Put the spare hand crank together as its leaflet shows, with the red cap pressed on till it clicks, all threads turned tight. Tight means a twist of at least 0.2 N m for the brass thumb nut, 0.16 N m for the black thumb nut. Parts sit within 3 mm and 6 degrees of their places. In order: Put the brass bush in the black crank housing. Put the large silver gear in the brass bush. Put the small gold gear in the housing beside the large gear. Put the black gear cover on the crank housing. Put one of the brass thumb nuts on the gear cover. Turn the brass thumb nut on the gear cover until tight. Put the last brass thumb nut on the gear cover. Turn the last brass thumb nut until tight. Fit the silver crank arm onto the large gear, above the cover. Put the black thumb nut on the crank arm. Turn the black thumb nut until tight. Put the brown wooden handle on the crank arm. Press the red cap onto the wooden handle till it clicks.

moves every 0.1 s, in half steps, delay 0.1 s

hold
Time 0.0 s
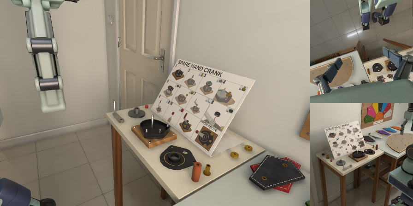C523 R461526316499600501452499588138e378433330

hold
Re497502489
hold
Re496502480
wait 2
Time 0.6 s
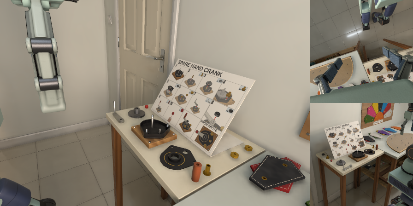C523 R461526316499600501452499588138e378433327

hold
hold
B503500500
B512498500
B527497500
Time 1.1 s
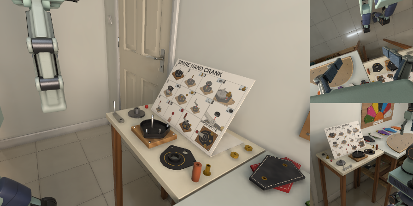C523 R463526317500600501452499588138e379433327

B541495500
B551494500
B556493500
B557493500
B555493500
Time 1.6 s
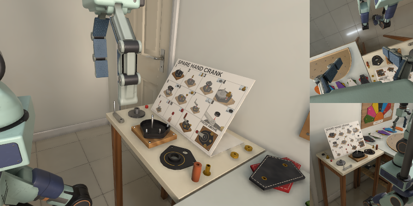C523 R488526327499600501452499588138e405433337

B548494500
B538495500
B524497501
B510499501
hold
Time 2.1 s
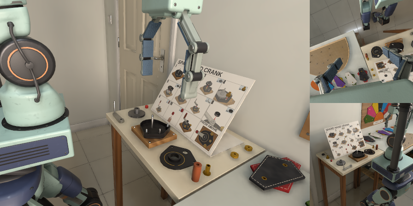C523 R506526334499600500452499588138e422433344

hold
hold
hold
hold
hold
R516520510
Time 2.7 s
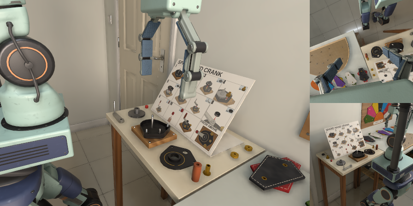C523 R505526333499600501452499588138e421433344

R531542520500498500481
R547562530
R554570534499498498460
R557572537499498498461
R557574537499498498460
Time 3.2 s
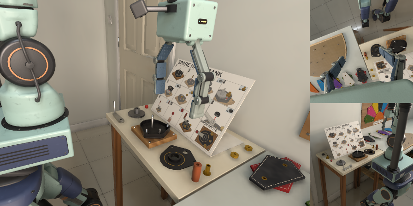C523 R515540340499600501451499587108e441434360

R556574535499500498460
R557576537499500498464
R557574537499498498500
R559574537
R557576537501498498500
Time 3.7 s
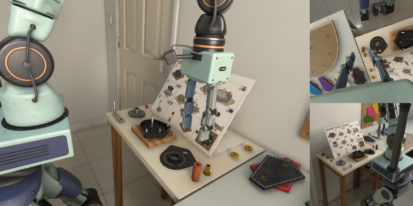C523 R530561350499600500450500587050e464443375

R555576536501498498500
R550580533
R545580531501498498500e562552525
R532570522
R519556513
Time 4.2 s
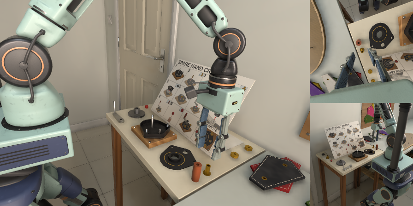C523 R543582359499600500449499586050e482457382

R508530506
R502508501499500498500
hold
R500500500
R500504500500500500486
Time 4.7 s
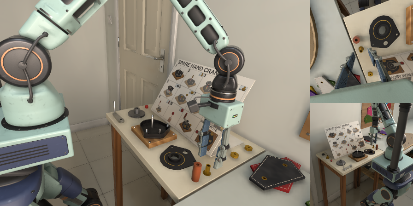C523 R545587360500600500449500586050e484459382

R499520498
R499536498
R499542498
R500536500
R500522500
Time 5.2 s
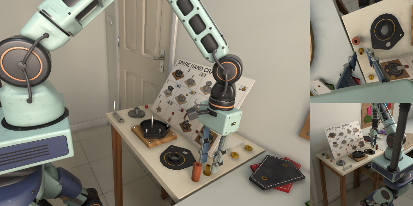C523 R545595360500600500449500586036e488463382

hold
hold
R500500500502500499464
hold
R499500498500500500500
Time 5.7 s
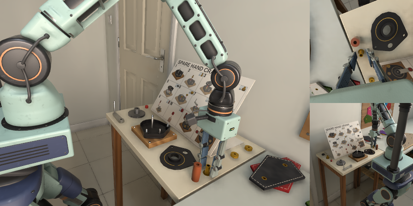C523 R545597360500600500449500586030e489463381

hold
R500500500
hold
hold
hold
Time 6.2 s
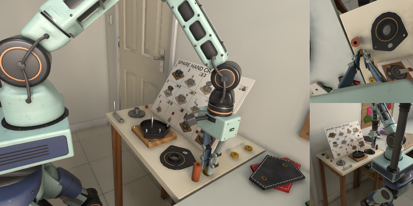C523 R545597360500600500449500586013e489463381

R486482517
R471466536
R458458554
R447456568
R442456572e430462531
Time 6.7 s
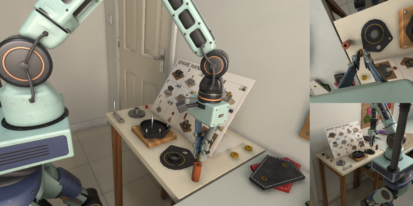C523 R536588370501600500449500586013e477455386

R441458576e427464528
R441460576e427466520
R441460574e429468513
R443462573
R441462576
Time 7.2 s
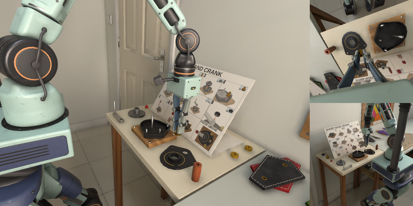C523 R520577390500600500449500586013e457446391

R441462574
R441464574
R441472574
R445484569
R460504549502500499500
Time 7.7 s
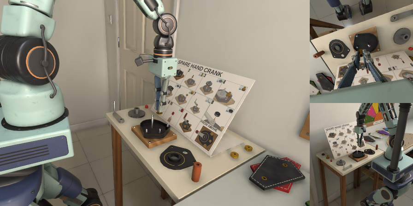C523 R504569410500600499449501586013e442440389

R478520530
R491518513
hold
hold
R500500500
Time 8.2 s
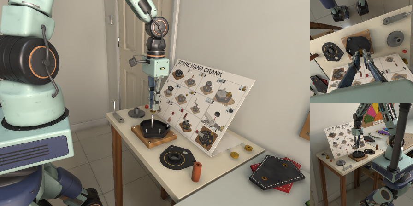C523 R501572413500600500449500586013e442441391

R500502500
R499506496
R498512492
R498514494
R499512498
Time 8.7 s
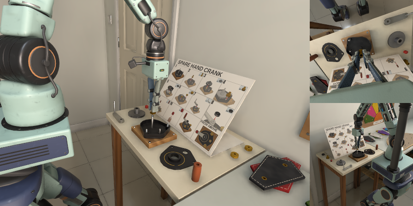C523 R501574412500600500449500586013e443441391

R500510500
R500508500
hold
hold
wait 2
R500520500e506510519
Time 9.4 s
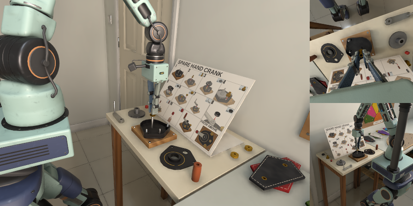C523 R501576413501600500449500586013e444442392

R498540501
R498552501
R500554500
R500546500
R500532500501500502513
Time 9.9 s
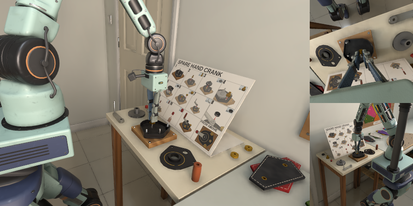C523 R501587413501600500449500586013e450448400

R500516500
hold
hold
hold
hold
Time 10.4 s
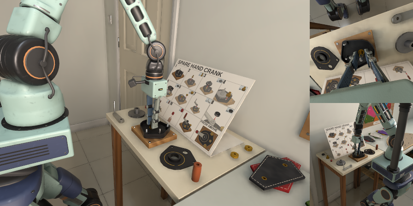C523 R500590413500600500449500586026e451449401

R500474500
R498446501
R495430510
R490428522498500501505
R480448546
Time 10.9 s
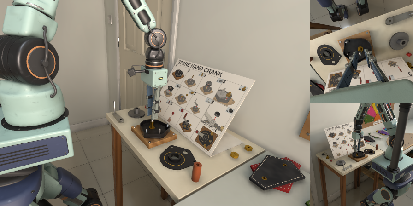C523 R499577415500600500449500586026e443443394

R471470565500500500516
R466496581e471510529
R462514589500500500511
R460526589
R461530587
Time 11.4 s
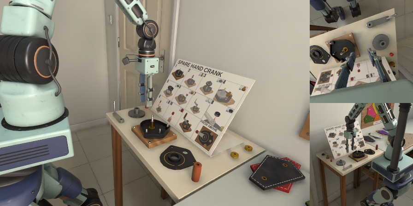C523 R490576436500600499449501586048e436446402

R463534584
R463538584
R471538565
R481534541
R491520519
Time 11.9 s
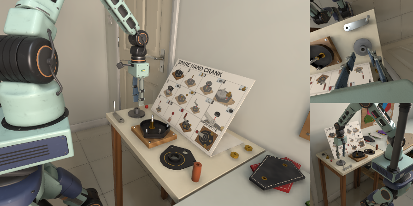C523 R482586454500600499449501586048e434454414

hold
hold
R502498499
hold
hold
R498518494
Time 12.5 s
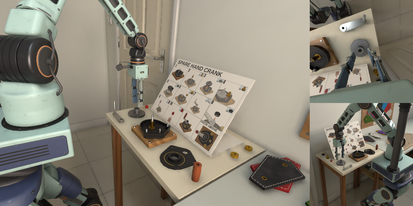C523 R481586455500600500449500586048e434455415

R497536490e505514515
R498544492e508520521
R499538496e510518518
R499524498e507510510
Re503504503
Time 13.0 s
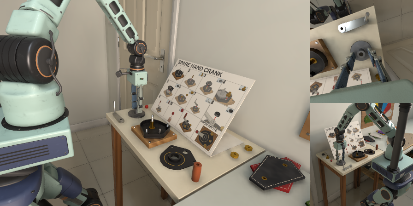C523 R481595454500600500449500586048e436459419

hold
R500498500500500500460
R500500500500500500460
R500500500500500500460
R500500500500500500465
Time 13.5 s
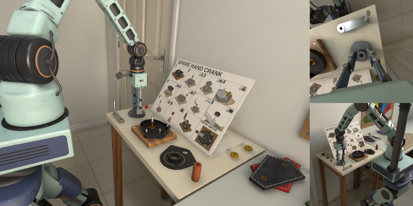C523 R481596454500600500449500586029e436459419

hold
hold
hold
hold
R502470493
R507440483
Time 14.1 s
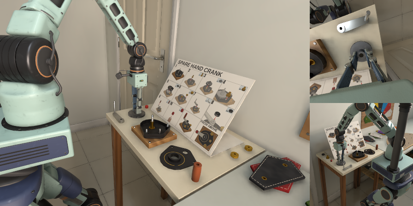C523 R481595454500600500449500586027e435458418

R518420463
R526420442
R536430426
R539444415e508462441
R542454410e509470445
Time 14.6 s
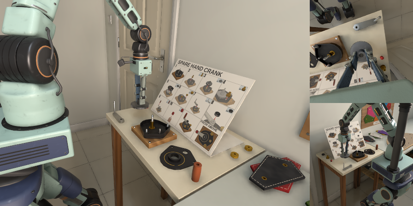C523 R488576439500600500449500586027e436445401

R542460410
R544470410
R541480413
R531502435
R518518463
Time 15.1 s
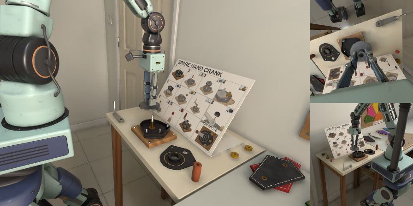C523 R499568416500600501449499586027e440440389

R507518483
R503504495
hold
hold
R501502502
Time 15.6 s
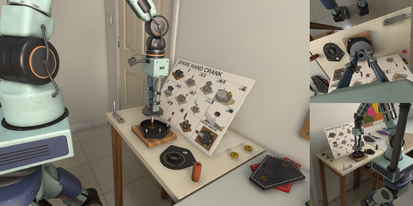C523 R501571412500600500449500586027e441441390

R500510500
R500522500
R498530501
R498534501
R498534501
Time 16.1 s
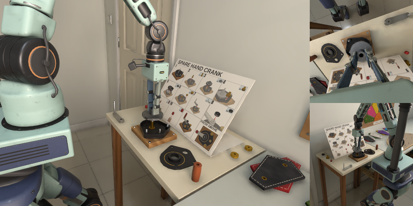C523 R500577413500600500449500586027e444443394

R499524498
R499514498
R500504500
hold
R500498500
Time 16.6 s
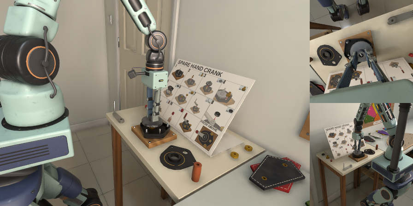C523 R500582413500600500449500586027e447445397

hold
R500500500
R500512500
R500524500e510514520
R499528498
R499526498500500500513
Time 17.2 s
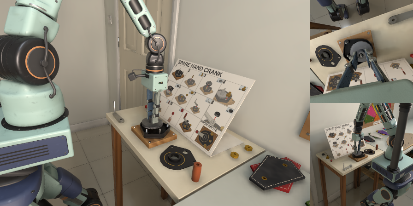C523 R500586413500600500449500586027e449447400

R499516498
hold
hold
hold
R500500500
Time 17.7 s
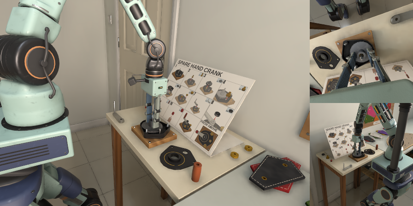C523 R500589412500600500449500586041e450448400

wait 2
R501472502
R500444506500496500500
R496432522499488502500
R493440540497478503500
R482458564497464503500
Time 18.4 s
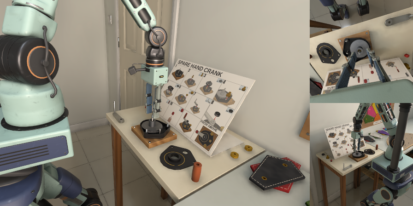C523 R500576417499600500441500581041e443443395

R463482580497454503497
R449500588495452504497
R442512586495454504500
R440516585497456503500e479520540
R441518582497456503500
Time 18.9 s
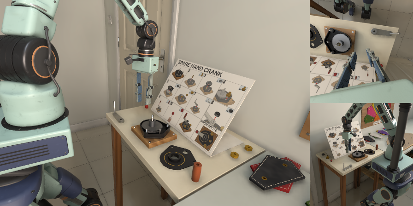C523 R487576439498600495413501550038e438446403

R442520584497454503500
R449520586497452503500
R464522590496450501500
R484524594496448501500
R514524590496448501500
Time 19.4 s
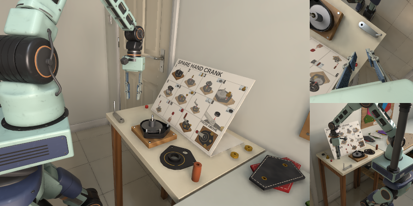C523 R475581463500599489400500505038e436456416

R546522582496450499500e527562557
R570518567496456499500e537562547
R584516556498462499500e549562540
R595514545499470498500e556558527
R592510535499474498500e554554521
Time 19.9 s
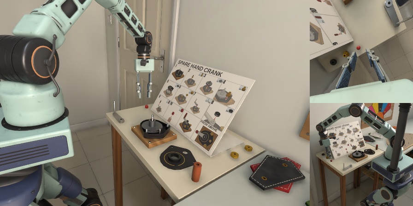C523 R493586481505599485406499467038e447473428

R579508527500480500500e546548515
R561506517500486500500e536536508
R533502507
R511500503501498498500
hold
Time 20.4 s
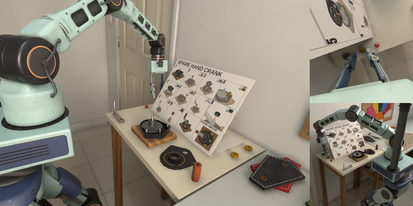C523 R507588485506599485410499456038e456482431

hold
R500514494
R498528488
R498534488
R500530494
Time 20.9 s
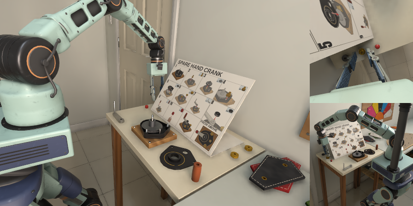C523 R506592484507599486410500456038e455482431

R501518498
hold
R500500500
R500500500500500500462
hold
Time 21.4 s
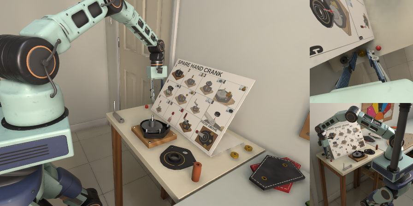C523 R507595483507599486410500456036e456483432

hold
hold
hold
hold
hold
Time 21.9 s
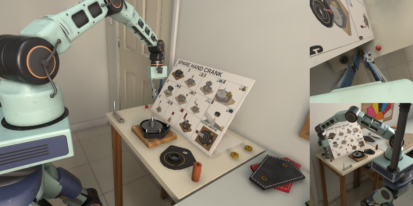C523 R507595483507599486410500456015e456484432

hold
R492474494
R480448483
R464434463
R452440443
R447450426
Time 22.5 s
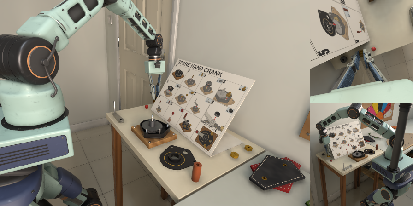C523 R501584477507599486410500456015e449469424

R453460414
R469470403
R485476400e480444441
R503480399e489454443
R517480397e497458442
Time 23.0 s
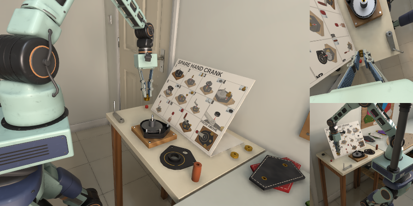C523 R492575453507599487410501456015e443451408

R529480395e504464444
R534480398
R538480403
R540482404
R537488401
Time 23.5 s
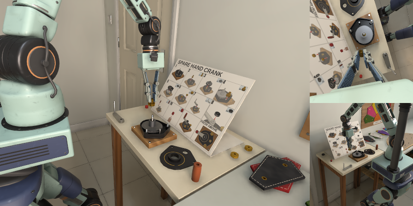C523 R501570426507599486410500456015e445443393

R535496400
R524516412
R515538425
R507550452
R503550476
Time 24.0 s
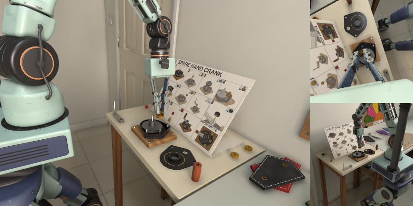C523 R508574402507599486410500456015e450441387

R500532494e511514524
hold
hold
hold
R500504500500486500500
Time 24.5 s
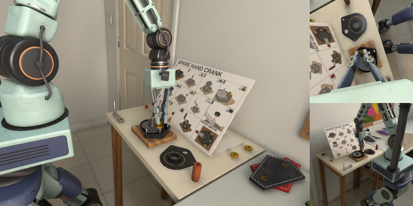C523 R508580401507599486410500456015e451443390

R501508502500474500500
R502510501500480500500
R502514499
R500518500
R498518501
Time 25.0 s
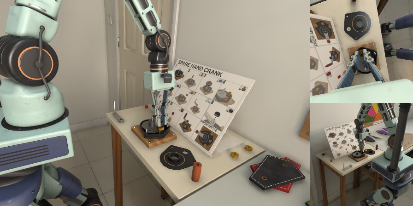C523 R508583401509599487417500445015e453444391

R500516500
R500512500
R500506500
R500502500
hold
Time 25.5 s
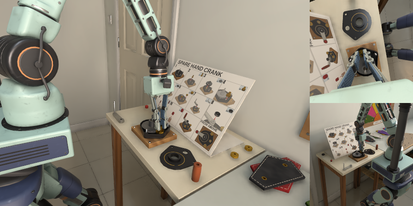C523 R508586401509599487417500445015e455445392

R500500500
R500502500
R500508500
R500514500500500500513
R500510500
hold
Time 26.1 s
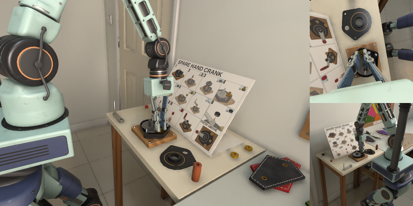C523 R508588401508599487416500445023e456446393

hold
hold
hold
R503482495
R505464488502500501506
R512466471505500503500
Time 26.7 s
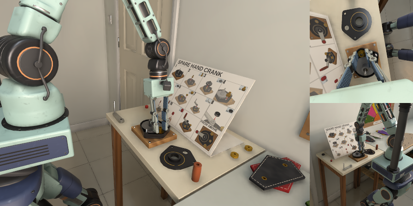C523 R509586400509599487417500445028e455444390

R520484454506500505527
R528506441508500506500
R532520432508500506520
R532530426509500508500
R533534428511500507500
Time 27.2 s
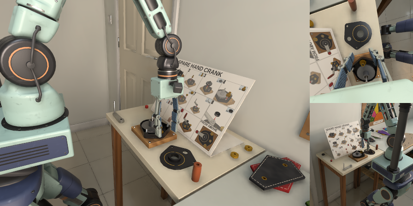C523 R515585386504600494417500445060e464445379

R528530439509500503500e550518466
R520522454505500503500
R510510476502500501500
hold
hold
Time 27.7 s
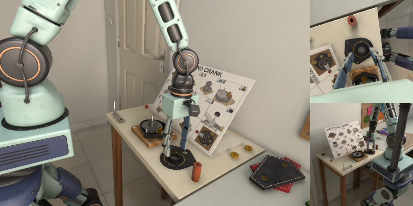C523 R521591374500600500417500445060e473448373

hold
R500514500
R499528498
R499530498
R499526498
